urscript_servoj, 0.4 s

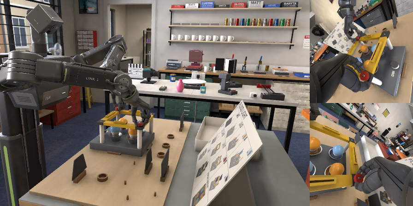R joints 109 39 -115 88 111 -43 -10, 593 -122 158, -1 -2 -100, 63 78 -2, 19, tips 12 24 104, 20 56 105, 5 54 105, -8 34 54, -18 32 49. L joints 126 38 -122 133 66 -48 73, 425 53 161, 0 0 -100, -84 54 0, 33, tips 12 -16 105, 20 -62 105, 5 -62 105, -8 -34 55, -18 -32 50. Torso joints 734. Base. Camera 859 -965 476, -23 94 -26, 97 25 3
servoj([1.9084, 0.6785, -2.0025, 1.5364, 1.9378, -0.7475, -0.1671]) # right
rq_move(196) # right
set_thumb([0.012, 0.024, 0.104]) # right
set_index([0.020, 0.056, 0.105]) # right
set_middle([0.005, 0.054, 0.105]) # right
set_ring([-0.008, 0.034, 0.054]) # right
set_little([-0.018, 0.032, 0.049]) # right
servoj([2.1927, 0.6629, -2.1373, 2.3163, 1.1594, -0.8326, 1.2770]) # left
rq_move(150) # left
set_thumb([0.012, -0.016, 0.105]) # left
set_index([0.020, -0.062, 0.105]) # left
set_middle([0.005, -0.062, 0.105]) # left
set_ring([-0.008, -0.034, 0.055]) # left
set_little([-0.018, -0.032, 0.050]) # left
set_torso([0.734])
set_base([0.000, 0.000, 0.0000])

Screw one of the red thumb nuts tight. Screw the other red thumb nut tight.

servoj([2.0863, 0.5224, -2.1909, 1.7443, 1.2808, -0.9663, 1.4038]) # right
rq_move(246) # right
set_thumb([0.014, 0.036, 0.100]) # right
set_index([0.019, 0.048, 0.103]) # right
set_middle([0.005, 0.045, 0.102]) # right
set_ring([-0.008, 0.034, 0.050]) # right
set_little([-0.017, 0.032, 0.046]) # right
servoj([2.1953, 0.6634, -2.1366, 2.3190, 1.1601, -0.8344, 1.2783]) # left
rq_move(149) # left
set_thumb([0.013, -0.016, 0.105]) # left
set_middle([0.006, -0.063, 0.105]) # left
set_little([-0.017, -0.032, 0.050]) # left
set_base([0.000, 0.000, -0.0004])
